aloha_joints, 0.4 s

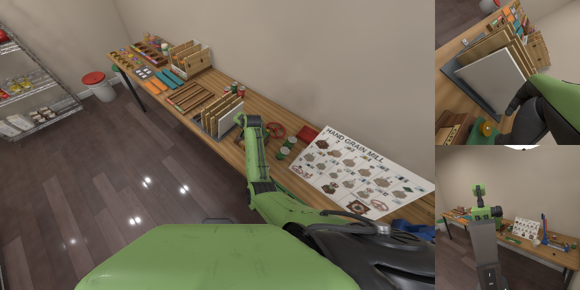R joints 23 -4 81 -59 -46, 644 -143 167, 29 -38 -88, 80 60 0, 20, tips 15 23 124, 15 71 125, 7 44 74, -10 40 66. Torso joints 922. Base. Head 0 58. Camera 119 0 803, 53 0 -85, 0 -100 0
[0.405, -0.065, 1.411, -1.027, -0.810, 0.20, 0.015, 0.023, 0.124, 0.015, 0.071, 0.125, 0.007, 0.044, 0.074, -0.010, 0.040, 0.066, 0.922, 0.000, 0.000, 0.000, 0.000, 1.011]

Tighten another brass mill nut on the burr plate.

[0.400, -0.066, 1.402, -1.011, -0.810, 0.20, 0.015, 0.023, 0.124, 0.016, 0.071, 0.125, 0.007, 0.044, 0.074, -0.010, 0.041, 0.066, 0.922, 0.000, 0.000, 0.000, 0.000, 1.011]
